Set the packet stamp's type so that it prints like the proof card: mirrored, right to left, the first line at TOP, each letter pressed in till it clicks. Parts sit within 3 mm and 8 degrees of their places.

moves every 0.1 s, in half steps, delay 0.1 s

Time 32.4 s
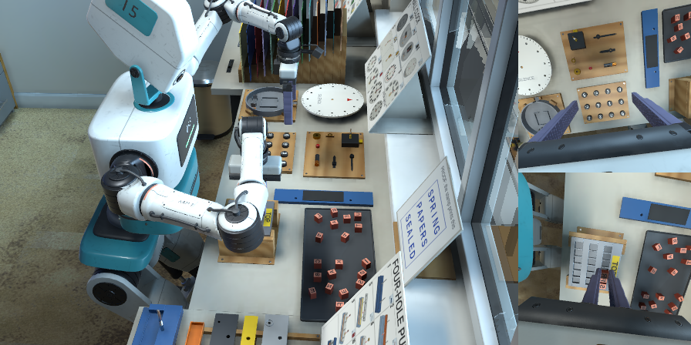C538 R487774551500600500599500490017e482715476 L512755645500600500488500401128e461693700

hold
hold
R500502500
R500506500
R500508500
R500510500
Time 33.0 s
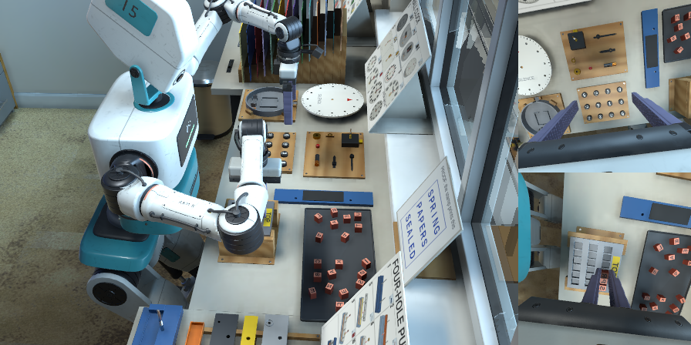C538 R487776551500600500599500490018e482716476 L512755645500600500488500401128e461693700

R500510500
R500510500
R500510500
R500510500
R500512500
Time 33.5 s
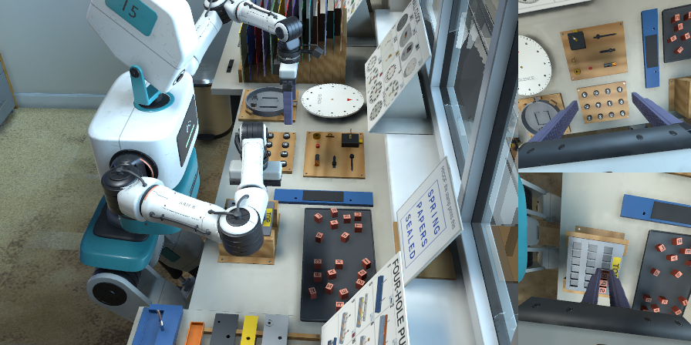C538 R487778551500600500599500490018e482717476 L512755645500600500488500401128e461693700

R500516500
R500518500
hold
hold
R500510500
R500504500500500500510
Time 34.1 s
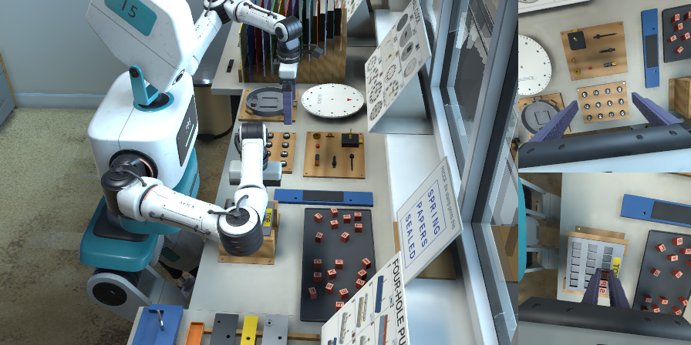C538 R487778551500600500599500490018e482718476 L512755645500600500488500401128e461693700

R500502500500500500507
hold
hold
hold
hold
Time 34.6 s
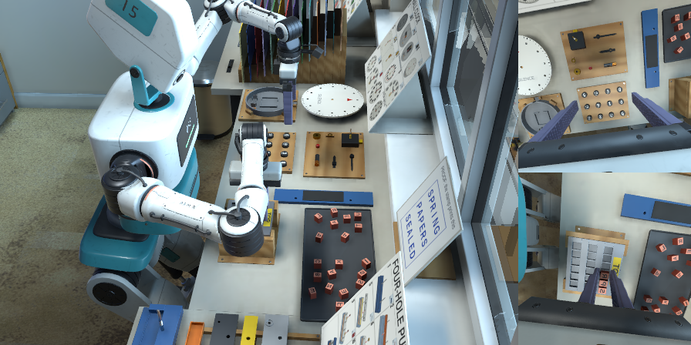C538 R487778551500600500599500490025e482718476 L512755645500600500488500401128e461693700

R500496500
R500482500
R502466498500502500503
R513468494500508500500
R530480489500514500500
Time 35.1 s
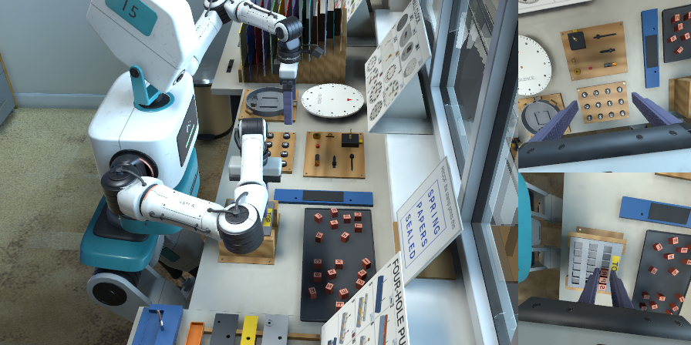C538 R488774551500600500599500489025e482716476 L512755645500600500488500401128e461693700

R559490478500522500500
R584498467500532500500
R597504459500536500500
R601506460500536500500
R603510460500536500500
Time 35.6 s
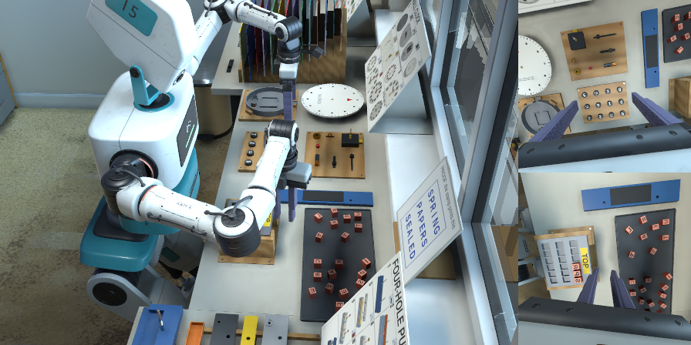C538 R507772543499600500593501463028e480715474 L512755645500600500488500401128e461693700

R603516460498536498500
R603522460498536498500
R603528460500536498500
R603532460500536498500
R601534460498534498500
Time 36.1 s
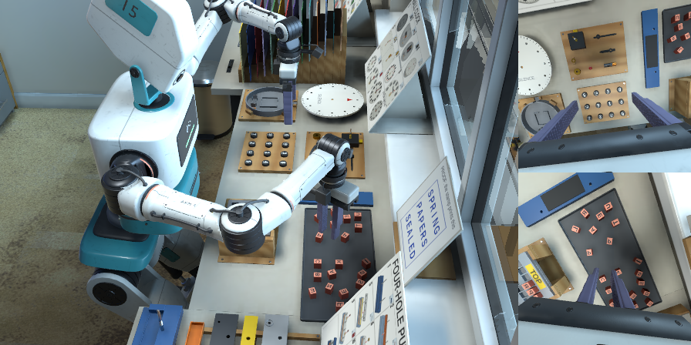C538 R535778531498600501575502434028e482717478 L512755645500600500488500401128e461693700

R592534464499534496500
R579532470499532496500
R557524478499524496500
R535516488498514498500
R519518497498506498500
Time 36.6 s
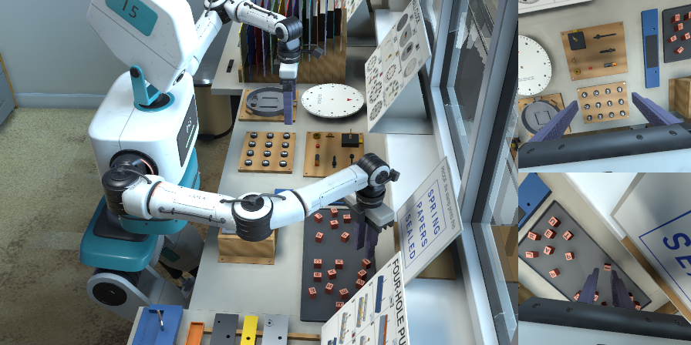C538 R555785523499600500554501416028e488720490 L512755645500600500488500401128e461693700

R508524501
R502518500
hold
hold
hold
R500508502
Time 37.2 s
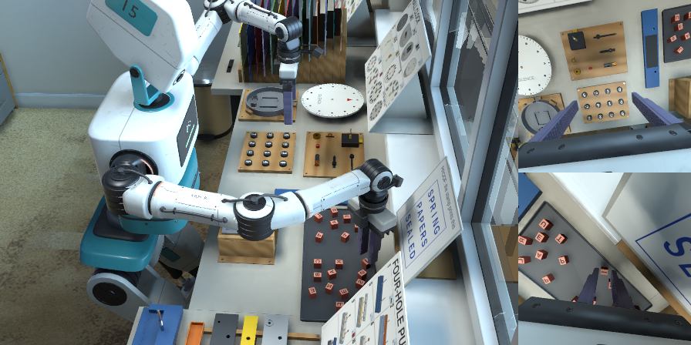C538 R557789523500600500553500415028e488722492 L512755645500600500488500401128e461693700

R500518502
R500522502
R500522500
R500516500
R500510500
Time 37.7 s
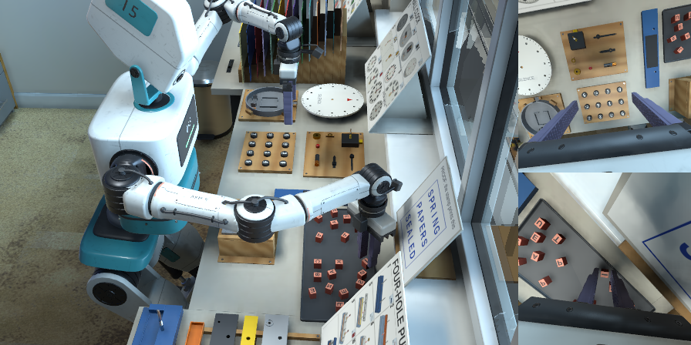C538 R557793523500600500553500415028e488724492 L512755645500600500488500401128e461693700

hold
R500502500
R500500500500502500472
hold
hold
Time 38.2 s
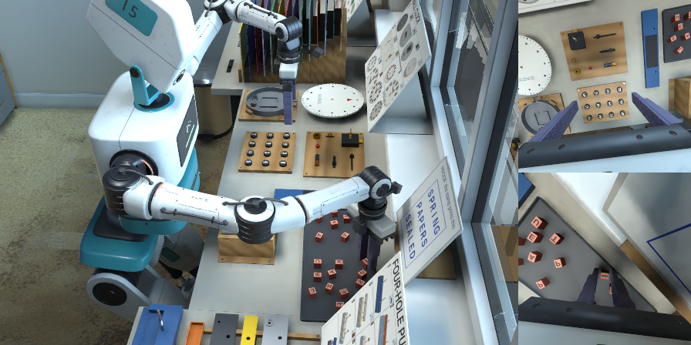C538 R557795523500600500552500415028e488725492 L512755645500600500488500401128e461693700

hold
hold
hold
R500488500
R500476500
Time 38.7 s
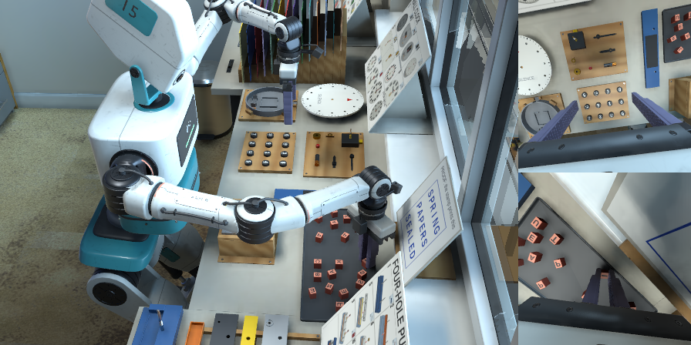C538 R557794523500600500552500415017e488725492 L512755645500600500488500401128e461693700

R500462500
R498456502500498500500
R487460506500492500500
R469468513500486500500
R442466526500478500500
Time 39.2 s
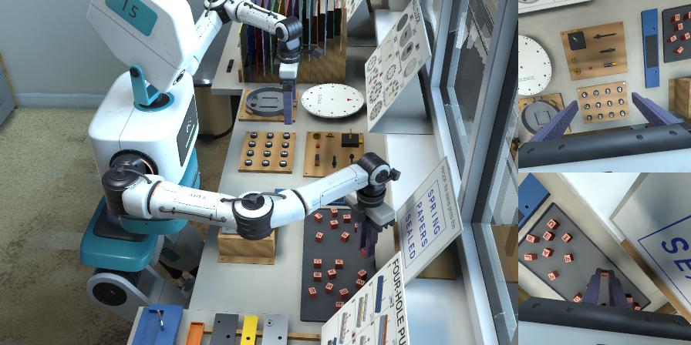C538 R555784524500600500556500417017e488720490 L512755645500600500488500401128e461693700

R417460539502470502500
R402460545502464502500e478478453
R398462546500464502500
R398466546499464504500
R397470548499464504500
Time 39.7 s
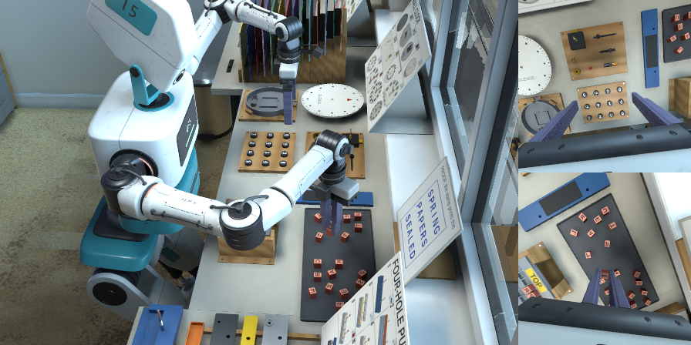C538 R528773536501600500580499440017e482715477 L512755645500600500488500401128e461693700

R397476548501464504500
R397482548502464502500
R399490548500464502500
R399496548500464502500
R408498544501464504500
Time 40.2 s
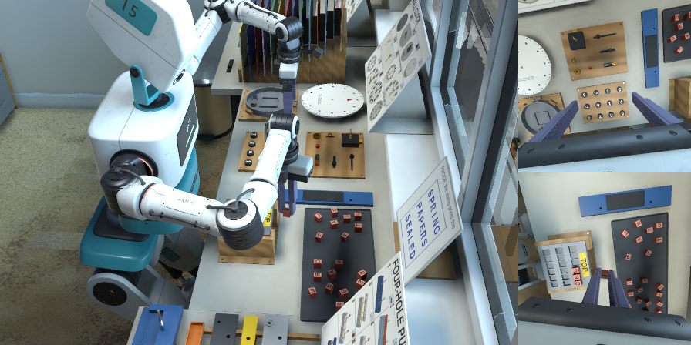C538 R501769549501600500595499470017e482713477 L512755645500600500488500401128e461693700

R422500538501468504500
R444508528500476502500
R466516518500484500500
R484522509
R495524503
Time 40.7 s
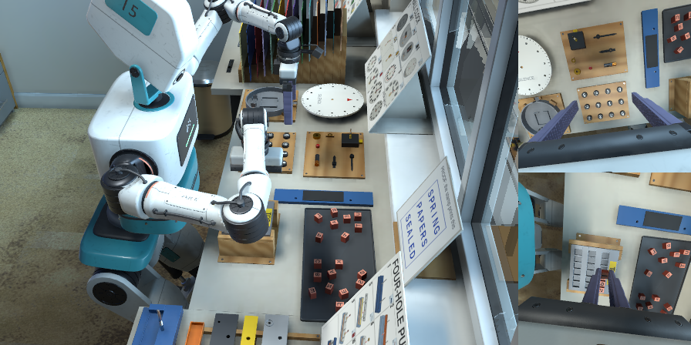C538 R488771556501600500599499490017e484713481 L512755645500600500488500401128e461693700

R500520500
R500514498
hold
R500502500
hold
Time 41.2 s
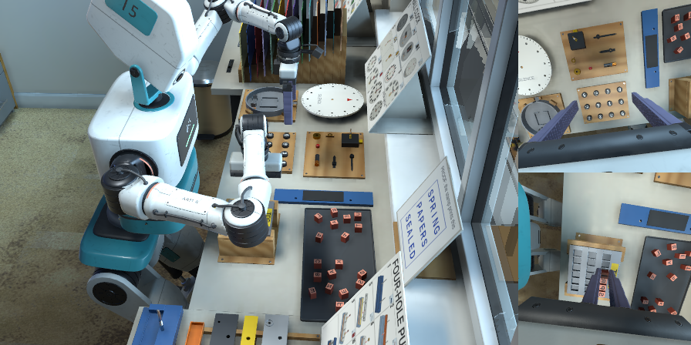C538 R488775556500600500599500489018e484716481 L512755645500600500488500401128e461693700

hold
R500502502
R500506502
R500508502
R500508500
R500510500
R500512500
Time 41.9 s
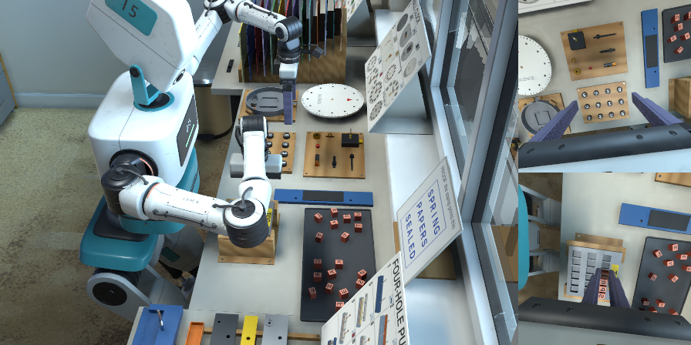C538 R488776556501600500599499489018e484717481 L512755645500600500488500401128e461693700

R500514500
R500510500
R500512500
R500516500
R500518500
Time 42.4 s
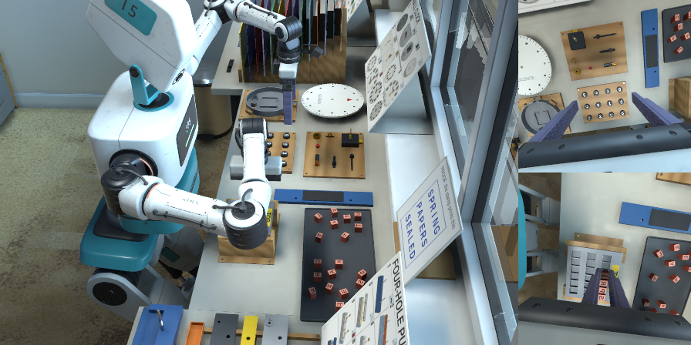C538 R488778556501600500599499489018e484718481 L512755645500600500488500401128e461693700

hold
hold
R500510502
R500504502500500502510
R500502502502500500507
hold
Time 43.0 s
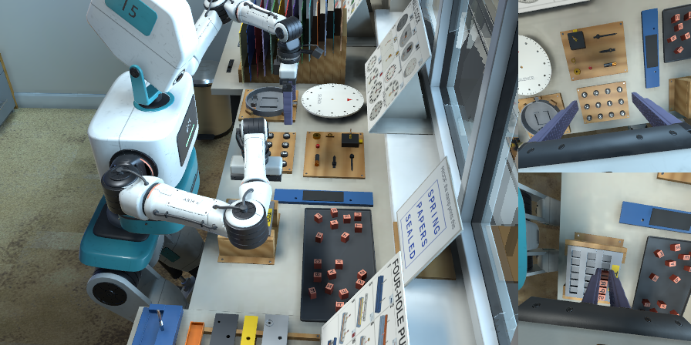C538 R488778556500600499599500490018e484718482 L512755645500600500488500401128e461693700

hold
hold
R500500500500500500500
R500498498
R500482500
R502466498500502500503
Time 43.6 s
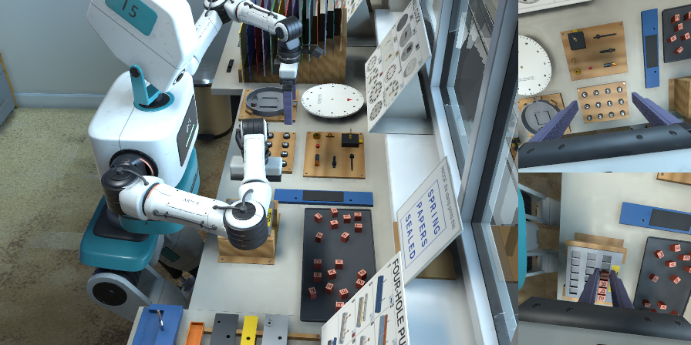C538 R487778556500600500599500490025e484718481 L512755645500600500488500401128e461693700

R510468488500516500500
R522480471500534500500
R544490447500560500500
R563496424500580502500e466494443
R574502410500588502500e460494440
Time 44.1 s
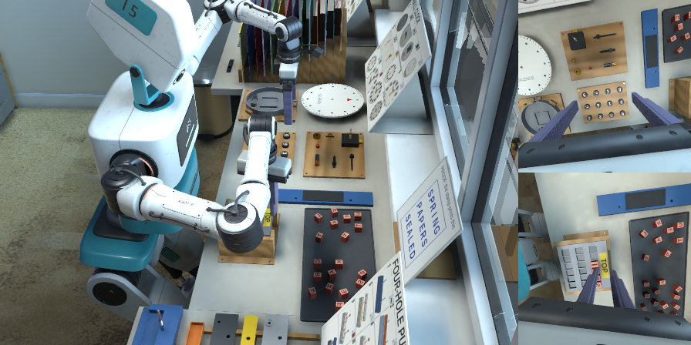C538 R495772547500600500590500457028e481715476 L512755645500600500488500401128e461693700

R576506408500590500500
R576514408498590498500
R576522408498590500500
R577532406498590500500
R574540408498590498500
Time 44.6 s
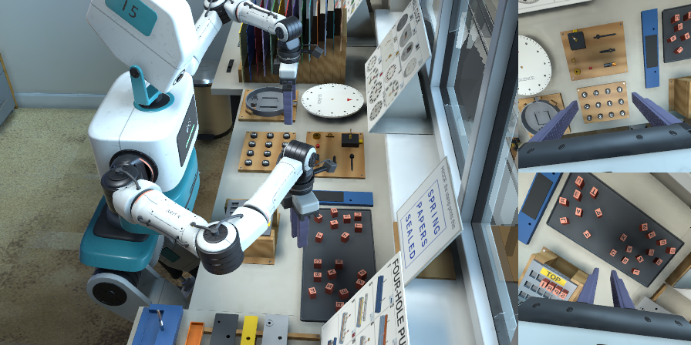C538 R515775522499600501526501403028e472716463 L512755645500600500488500401128e461693700

R568542417498586498500
R560540430498580498500
R544530451498560498500
R526522470498536498500
R512520488500516498500
